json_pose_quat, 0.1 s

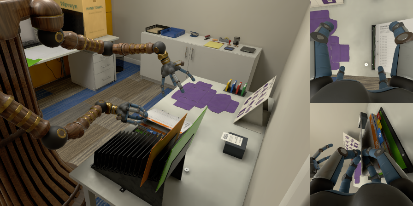R 584 377 105, 96 24 -14, -24 49 -84, 10, tips 0 -16 178, 16 0 178, 2 14 178, -14 -2 177. L 721 608 238, 54 0 -84, 44 -86 28, 195, tips 0 110 179, 110 0 179, 0 -110 179, -110 0 179. Base. Camera 988 -654 896, -27 81 -53, 93 35 6
{"right": {"position": [0.584, 0.377, 0.105], "rotation": [0.610, -0.442, 0.610, -0.244], "gripper": 0.010, "thumb": [0.000, -0.016, 0.178], "index": [0.016, 0.000, 0.178], "middle": [0.002, 0.014, 0.178], "ring": [-0.014, -0.002, 0.177]}, "left": {"position": [0.721, 0.608, 0.238], "rotation": [0.076, 0.925, 0.258, 0.269], "gripper": 0.195, "thumb": [0.000, 0.110, 0.179], "index": [0.110, 0.000, 0.179], "middle": [0.000, -0.110, 0.179], "ring": [-0.110, 0.000, 0.179]}, "base": [0.000, 0.000, 0.000]}

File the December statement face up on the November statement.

{"right": {"position": [0.574, 0.379, 0.099], "rotation": [0.568, -0.480, 0.641, -0.191], "gripper": 0.014, "thumb": [0.000, -0.018, 0.178], "index": [0.018, -0.001, 0.177], "middle": [0.001, 0.018, 0.177], "ring": [-0.017, -0.001, 0.177]}}
